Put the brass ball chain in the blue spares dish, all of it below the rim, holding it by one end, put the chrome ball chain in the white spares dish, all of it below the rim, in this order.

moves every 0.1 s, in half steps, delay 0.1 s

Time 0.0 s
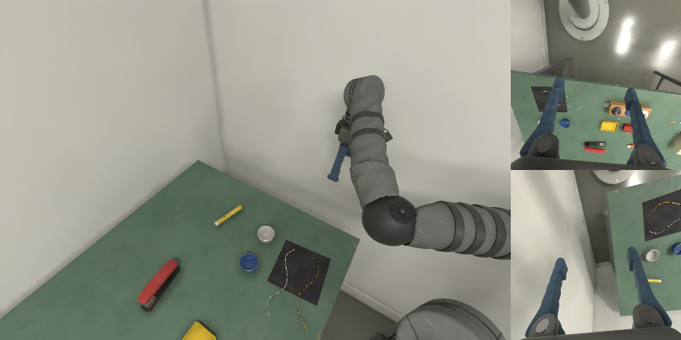C544 R567641399500600500443500418124e562601319 L548643264500600500443500418124e542579180

hold
R501498502500498500500
R500494506503492497500
R499486517507482489500
R495476531513468481500
R492462549519454473500
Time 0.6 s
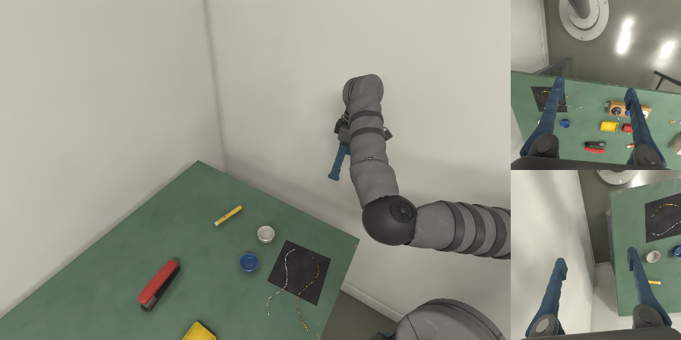C544 R567640400503600502447503415124e562601319 L548643264500600500443500418124e542579180

R486446565526438463500
R478426578532424453500
R465406590537412443500
R447384600542404431500e500496508
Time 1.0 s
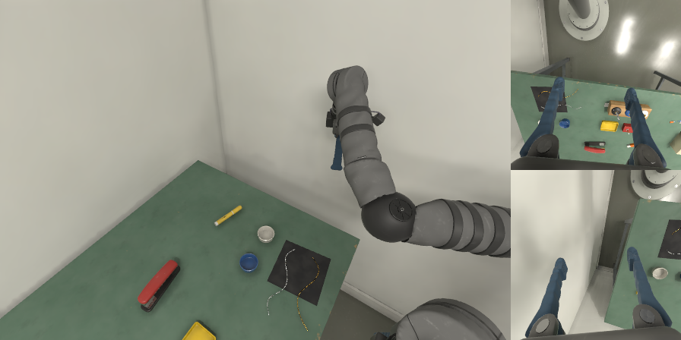C544 R565632410519596519480522405124e562601321 L548643264500600500443500418124e542579180

R425360604544396420500
R399340602547390408500
R371322590550388397500
R338314572554390388500
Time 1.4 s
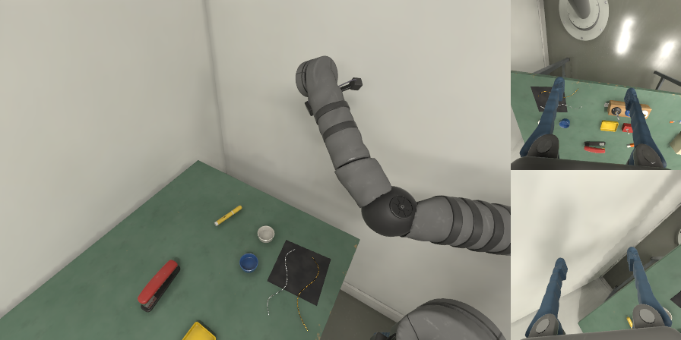C544 R552608428537572559553536423124e563599324 L548643264500600500443500418124e542579180

R307314546555392379500
R282324518558398374500
R262342487558404369500
R248370456559412371500
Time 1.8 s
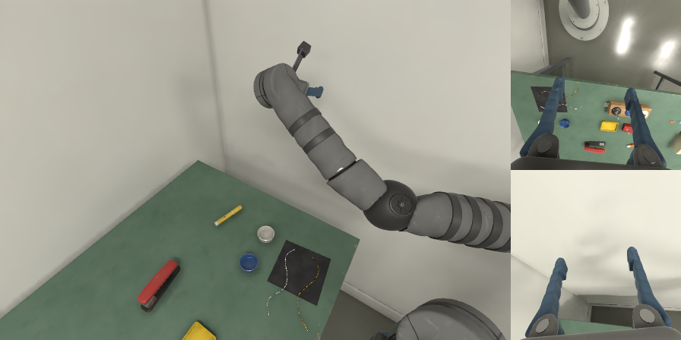C544 R521580433527527592596499472124e563598326 L548643264500600500443500418124e542579180

R246402427560420373500
R254438408559428379500
R270472397558436388500
R291500392553444400500
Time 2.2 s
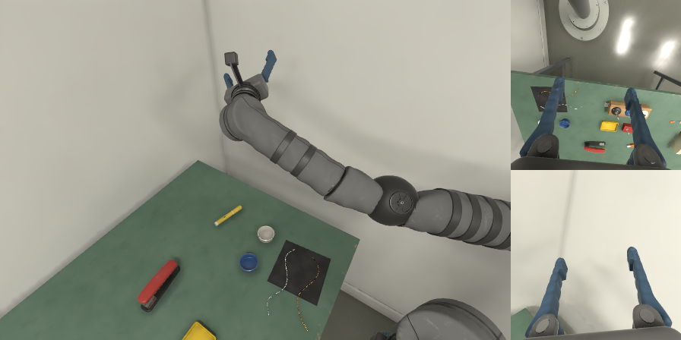C544 R489568423498493600585448498124e564597328 L548643264500600500443500418124e542579180

R320520396548452412500
R352532407542460426500
R387536424532468442500
R418532443525478457500
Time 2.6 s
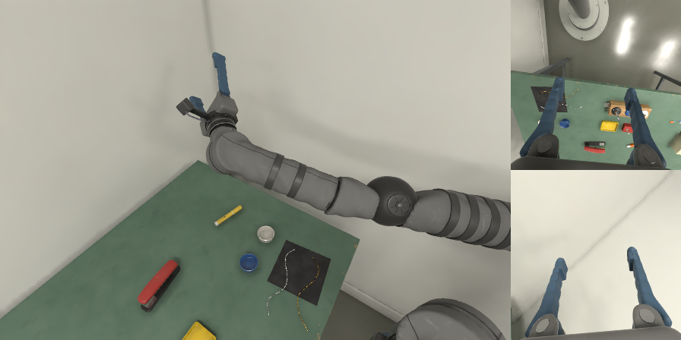C544 R460571406465477591550414497124e563599328 L548643264500600500443500418124e542579180

R450520465515486474500
hold
hold
R496502499
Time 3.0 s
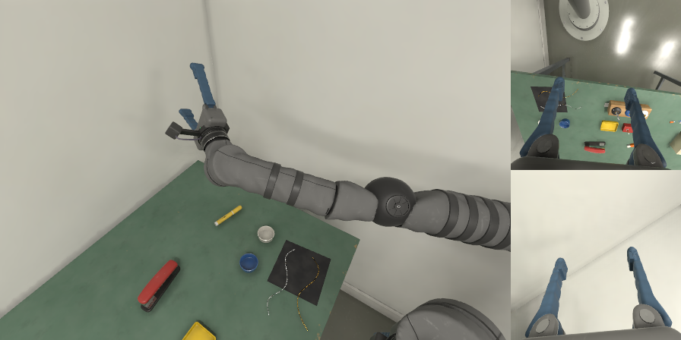C544 R454573402457475587540409494124e564598328 L548643264500600500443500418124e542579180

hold
hold
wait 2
R499496504
R502492512502498501500e501506504
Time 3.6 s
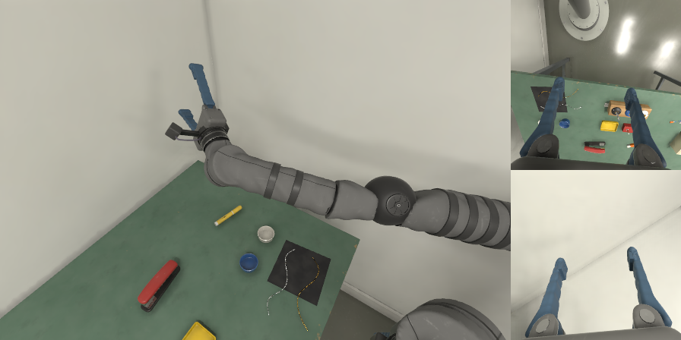C544 R454574402457475587540409494124e564598329 L548643264500600500443500418124e542579180

R503482522505496503500e500510508
R504474532507494504500e502516512
R504464541511492503500e504516520
R504454549514490504500e504518528
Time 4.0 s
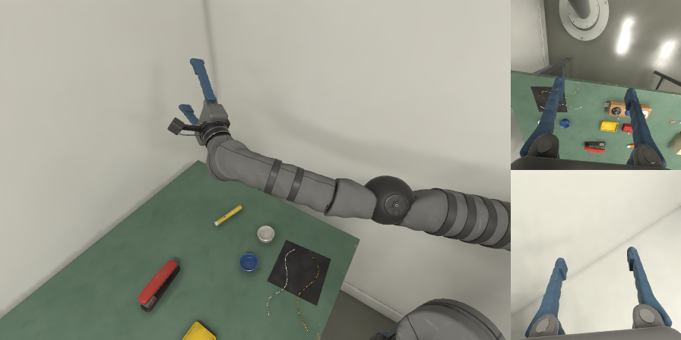C544 R454571405456472585542410492124e564599330 L548643264500600500443500418124e542579180

R506442553516486505500
R508432554519482507500
R509422550523480506500
R509416543526476504500e512528546
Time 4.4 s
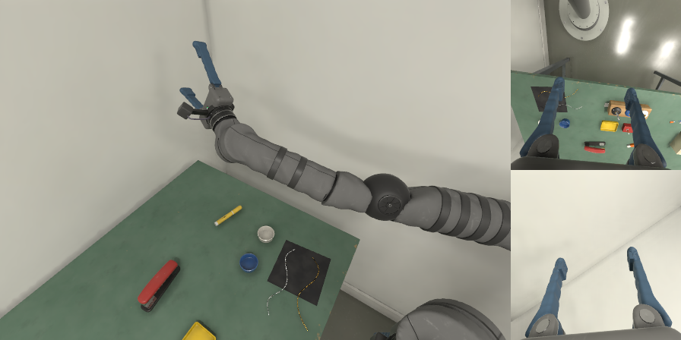C544 R455562414451464579545412488124e565602334 L548643264500600500443500418124e542579180

R509408531532472501500e516530552
R510406512535466500500e519538555
R507406488539462497500e521540556
R504410459541458492500e524542559
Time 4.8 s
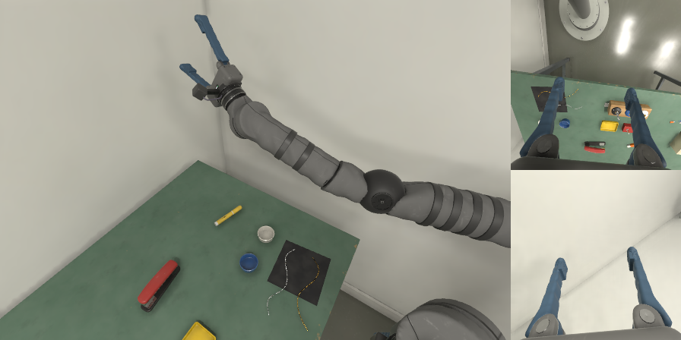C544 R457546418439450562549415480124e567607343 L548643264500600500443500418124e542579180

R502422430544452487500
R498438398548448479500
R494466364550444472500e537546566
R492498335553442463500e542546569
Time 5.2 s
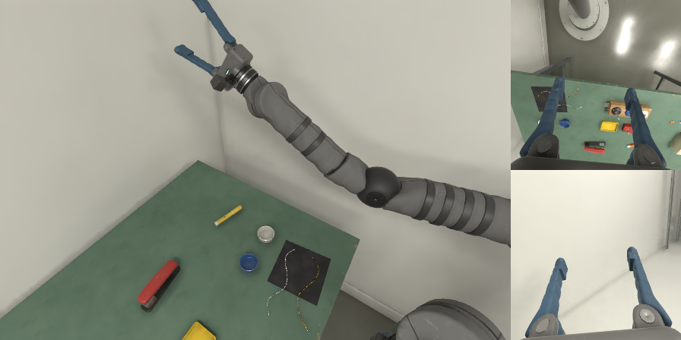C544 R457535406423446532547416472124e571613351 L548643264500600500443500418124e542579180

R492540310556442456500e547546573
R497586292557440447500e552546574
R506632281559440438500e553542572
R521678280560442429500e554538567
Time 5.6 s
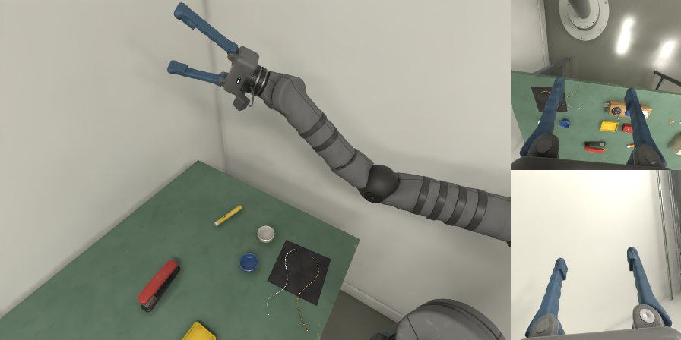C544 R455541381408460498538415463124e576618359 L548643264500600500443500418124e542579180

R538722290562444423500e555534565
R560758306563446418500e556532560
R586786330564450414500
R613802357564454414500
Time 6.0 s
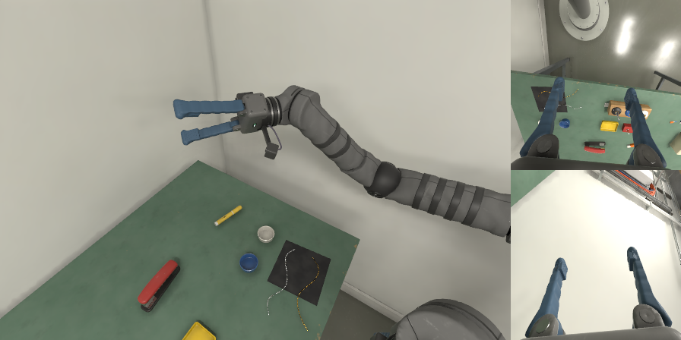C544 R461574349406503466518419444124e585625369 L548643264500600500443500418124e542579180

R637808387565458411500
R659802418564460414500e556518546
R677786448562462416500e553514542
R689766476562466421500e551514537
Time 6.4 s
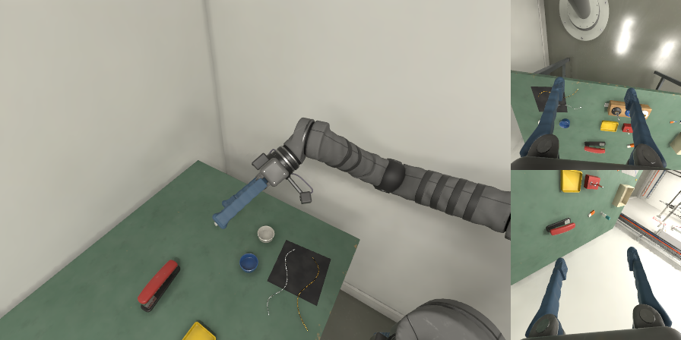C544 R485625330432560458498442419124e596631379 L548643264500600500443500418124e542579180

R694740497559468426500e550510535
R693710514556470431500e545508530
R686680527552470438500e542506527
R674650535548472444500e539504524
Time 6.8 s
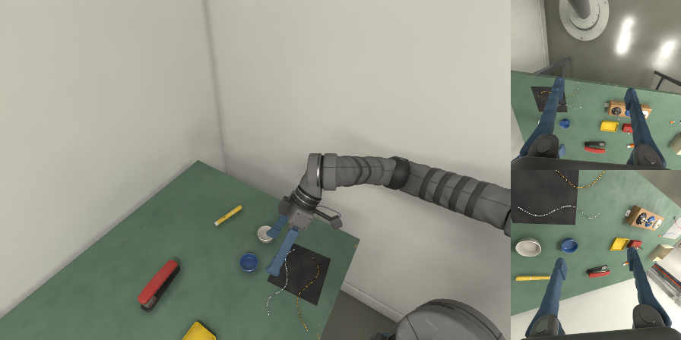C544 R510657329461587471495467406124e603633383 L548643264500600500443500418124e542579180

R658624538544474451500e534502521
R639600539537478457500e530502516
R620578537531480465500e525502513
R598560533525482472500e520500511
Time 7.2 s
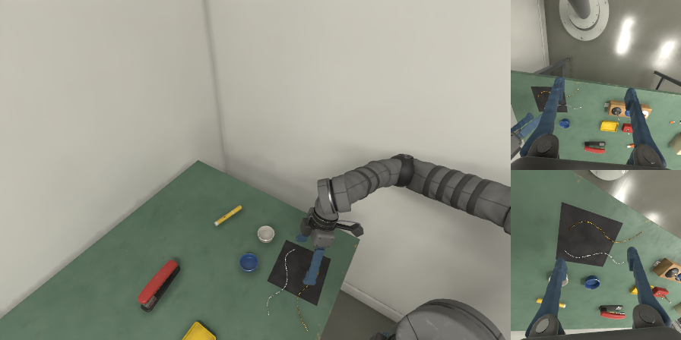C544 R535676335486598489503489401124e610634387 L548643264500600500443500418124e542579180

R575544527520486477500e515500508
R553528517514490483500
R533516511
hold
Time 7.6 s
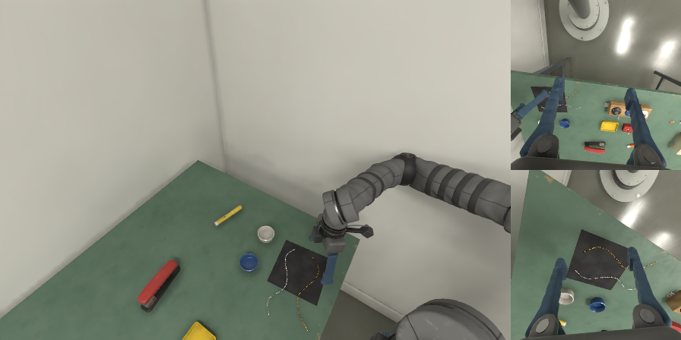C544 R547683339499600499510499401124e613634389 L548643264500600500443500418124e542579180

hold
hold
hold
R501536502502502499460
R503566503502504499460
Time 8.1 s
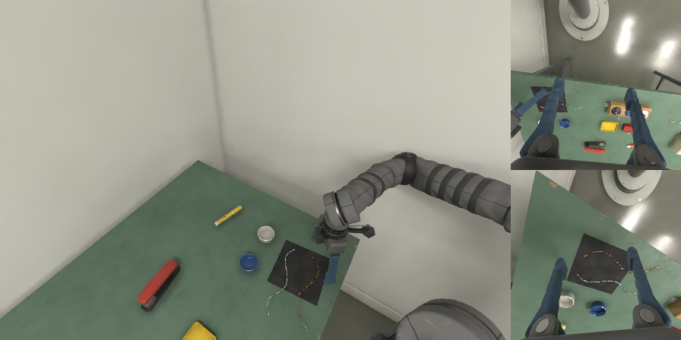C544 R548684340500600500510500401124e613634389 L548643264500600500443500418124e542579180

R503574503500504500460
R503558503500502500500
R501536502500500500460
R500524500500500500469
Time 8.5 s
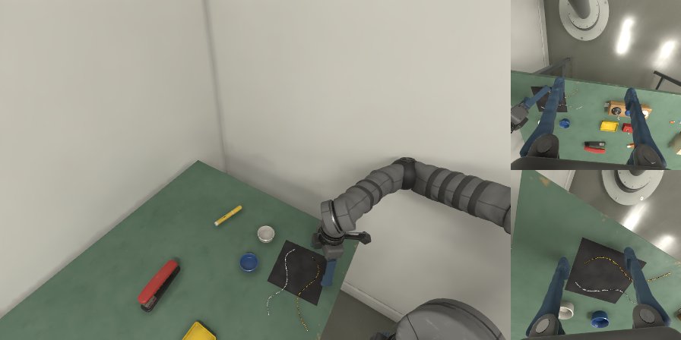C544 R548693340500600500509500400100e615639388 L548643264500600500443500418124e542579180

R500514500
R500508500
hold
hold
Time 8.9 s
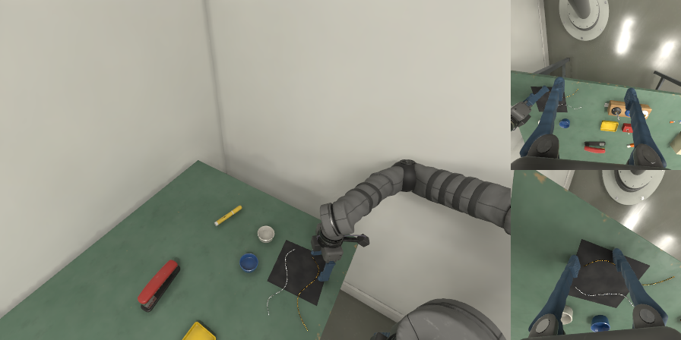C544 R548695340500600500509500400069e616640388 L548643264500600500443500418124e542579180

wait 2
R500502500
R499498498
R488498489e486508490
R480498477
R492498473
R508498479
R517500488
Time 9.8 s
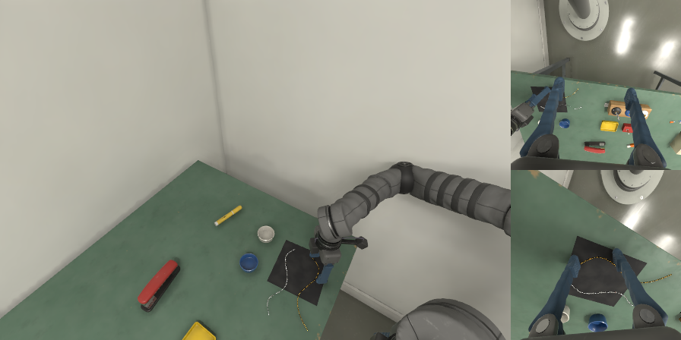C544 R546695338500600500509500400069e613641386 L548643264500600500443500418124e542579180

R513500494
hold
R502500499500500500471
hold
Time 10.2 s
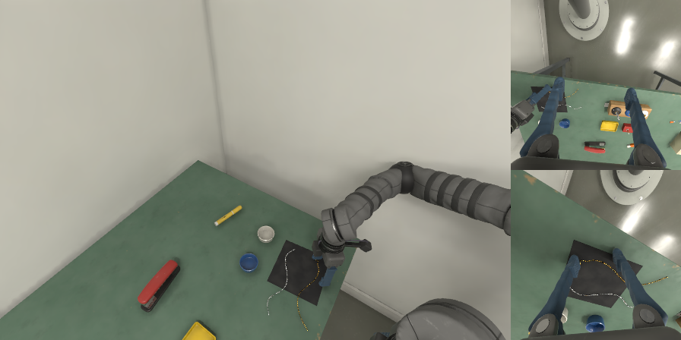C544 R548695336500600500509500400069e614641386 L548643264500600500443500418124e542579180

hold
hold
hold
hold
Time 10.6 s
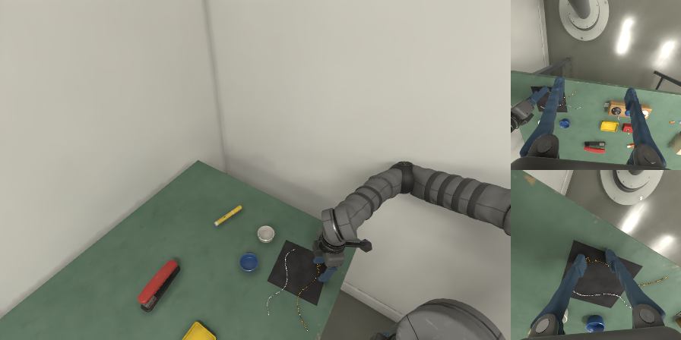C544 R548695336500600500509500400040e614641387 L548643264500600500443500418124e542579180

R500500500500500500484
R500502500
R500502500500500500487
R500504500
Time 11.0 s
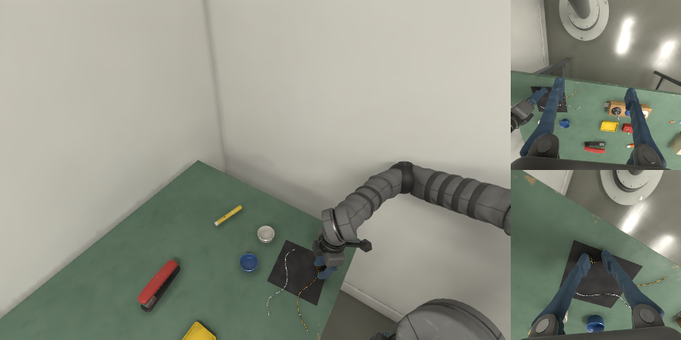C544 R548695336500600500509500400019e614641387 L548643264500600500443500418124e542579180

R500504500500500500505
hold
hold
R500504500
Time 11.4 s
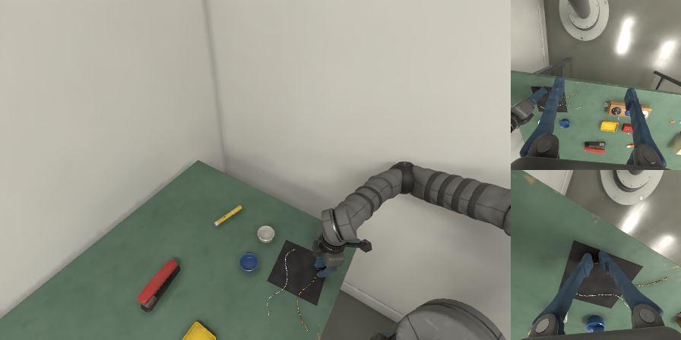C544 R548695336500600500509500400015e614641386 L548643264500600500443500418124e542579180

hold
R500504500
R500508500500500500491
R500510500500500500491
R500510500500500500491
hold
R500510500500500500492
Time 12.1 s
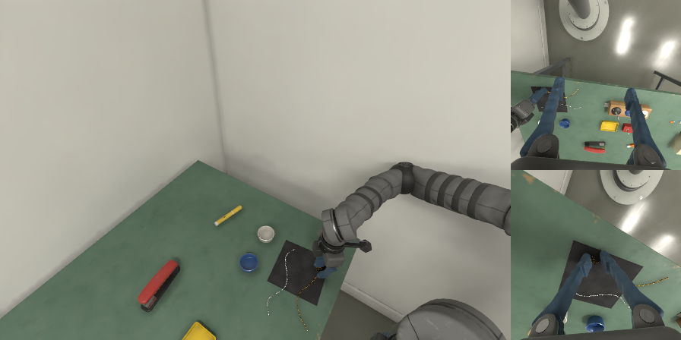C544 R548696336500600500509500400017e614642386 L548643264500600500443500418124e542579180

R501510502500500500494
R501510502502500499494
hold
hold
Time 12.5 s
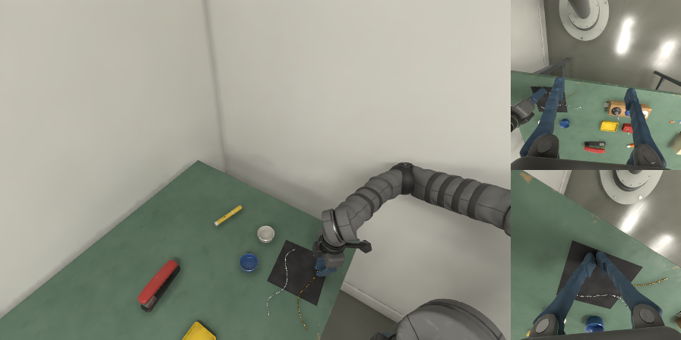C544 R548696336499600499509500400003e614642386 L548643264500600500443500418124e542579180

hold
hold
R501506502499500498500
R501504502
R501496502
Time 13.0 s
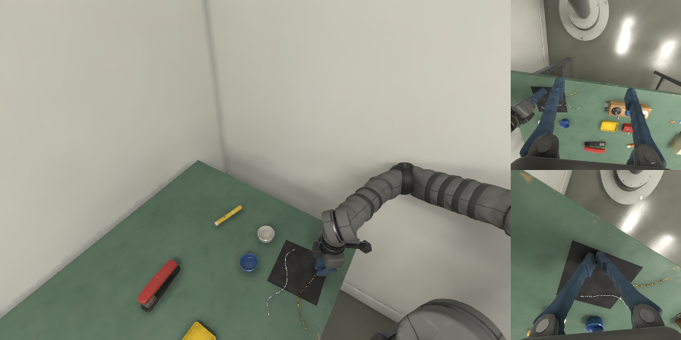C544 R548696336500600500509500400002e614642386 L548643264500600500443500418124e542579180

R501482502
R501464502
R501450502
R500446500
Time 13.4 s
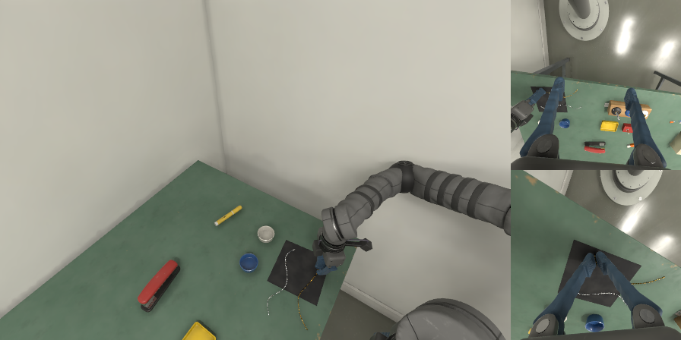C544 R548692336500600500509500400003e613639387 L548643264500600500443500418124e542579180

R500456500
R500472500
hold
hold
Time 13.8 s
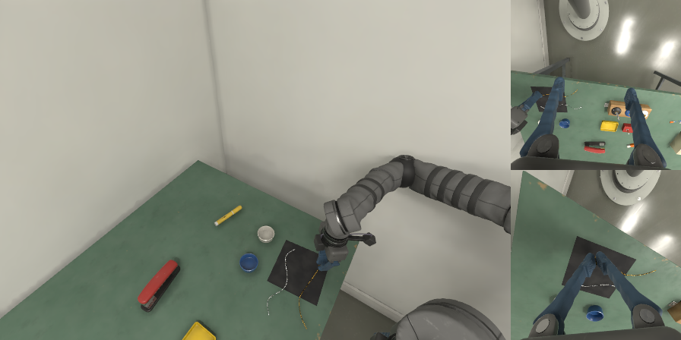C544 R548687336500600500509500400003e612636388 L548643264500600500443500418124e542579180

hold
hold
hold
hold
